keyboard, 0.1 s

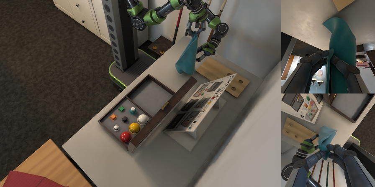R 267 758 817, 0 100 0, -99 0 12, 0, tips 0 -12 144, 12 4 147, -12 3 147. L 309 992 839, -74 67 -8, 10 0 -99, 0, tips 0 9 146, 12 -6 148, -12 -5 148. Base. Camera 1120, -2 86 50, 100 3 0

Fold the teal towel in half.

R> f2 L> d7 r7 w10 q1 l3
